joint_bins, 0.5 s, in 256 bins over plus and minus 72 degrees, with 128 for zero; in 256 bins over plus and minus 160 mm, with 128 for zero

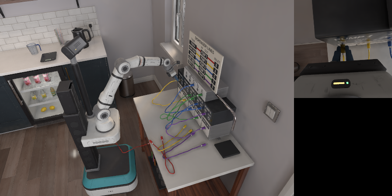R joints -22 29 80 -10 43 20, 712 238 976, 49 7 -87, 14 -99 0, 14. Torso joints 347. Base. Camera 334 -1244 1997, 6 78 -63, 99 -12 -6

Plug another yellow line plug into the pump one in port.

128 128 128 128 128 128 1 128 128 128 128
